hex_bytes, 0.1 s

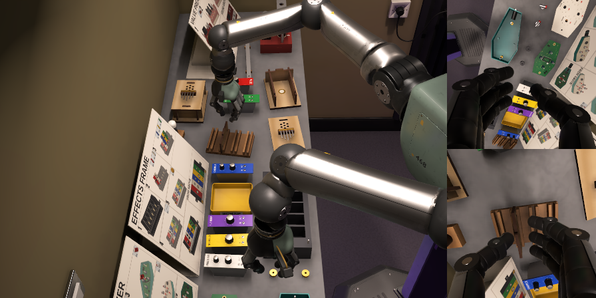R -59 1180 1223, 2 100 0, 97 -2 -26, 19, tips 0 -19 145, 23 17 146, 0 18 147, -23 18 146. L 38 975 535, 0 100 0, -97 0 -25, 22, tips 0 21 145, 23 -19 147, 0 -19 147, -23 -19 147. Base. Camera 1304, -5 74 67, 100 6 0

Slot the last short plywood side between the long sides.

7D07F38088018077DDD94800800800800800800800800800800800800800800800800800800D2A800800800800800800800800800800800800800800800
